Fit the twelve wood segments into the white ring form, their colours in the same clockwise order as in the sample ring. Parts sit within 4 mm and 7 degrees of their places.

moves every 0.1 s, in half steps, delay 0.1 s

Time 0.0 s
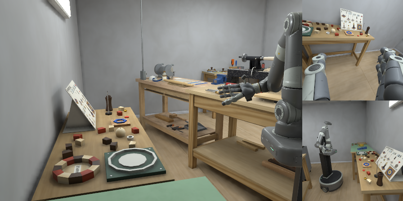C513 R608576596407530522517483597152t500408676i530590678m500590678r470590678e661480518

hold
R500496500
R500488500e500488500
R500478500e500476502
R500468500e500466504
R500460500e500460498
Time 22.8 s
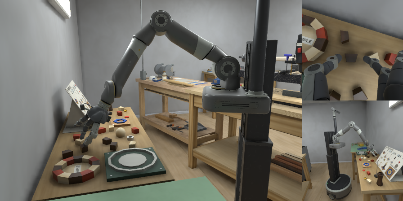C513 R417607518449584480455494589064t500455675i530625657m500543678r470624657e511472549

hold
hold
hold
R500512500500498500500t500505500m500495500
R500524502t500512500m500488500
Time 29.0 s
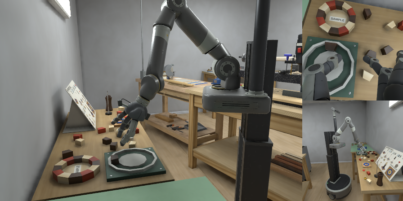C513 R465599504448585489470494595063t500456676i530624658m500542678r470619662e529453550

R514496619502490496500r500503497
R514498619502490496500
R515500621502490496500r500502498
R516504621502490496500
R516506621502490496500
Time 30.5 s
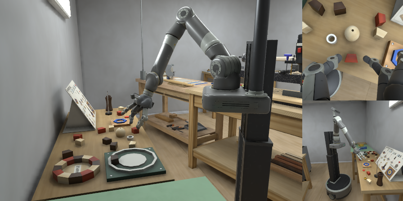C513 R474607576458589481448494585063t500456676i530624657m500542678r470624657e551461603

R500512500t500504500m500496500
R500524500t500512500m500488500
R500528500m500488500
R500526500t500512500m500487500
R500520500t500512500m500488500
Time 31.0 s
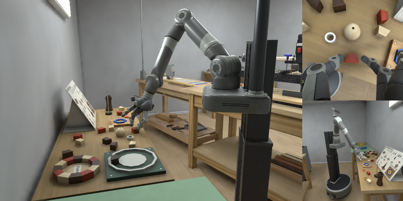C513 R474612576458589481448494585044t500465676i530624657m500532678r470624657e548465605

R500512500t500502499i500499501m500496499r500499501
Rt500502499i500496503m500496498r500494505
Ri500495504m500495498r500493506
Rt500505499i500494505m500493498r500492506
R500496500m500494499r500492506
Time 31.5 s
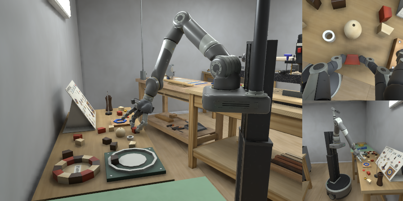C513 R474615576458589481448494585036t500468676i530621659m500528678r470620661e548466606

R500486498i500495504r500493505
R499474494500502500500i500495504r500494504
R499458472500510500500i500494504
R496448446500518500500i500495504
R494456424500524500500i500495503
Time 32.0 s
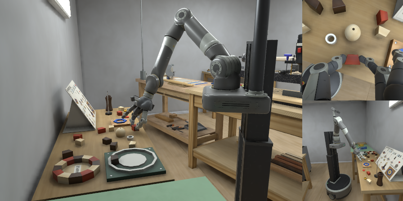C513 R474609573457589483451494587035t500470676i530614665m500528678r470611668e549461601

R493468412500528498500
R495478408500530500500e466466401
R495482408500532500500e471478416
R497486410500532500500e472486422
R499488410500530500500e471490417
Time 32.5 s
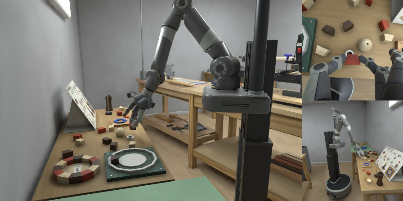C513 R473600550454589495477494597035t500470676i530609668m500528678r470610668e542450576

R499490408500530500500e475492412
R500492405500532500500e475498410
R502494403500534500500e475504412
R504494399500536498500e475510416
R507496395500538498500e474518420
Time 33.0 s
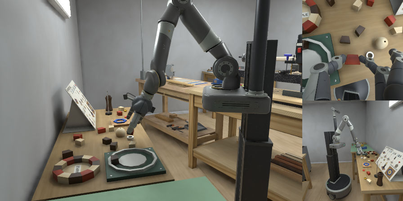C513 R472597522455589510511494599035t500470676i530609668m500528678r470610668e533449548

R511498392500538500500e472524420
R513498390500538500500e472528420
R517500392500538500500e474532420
R521504393500538500500
R528506397500538500500
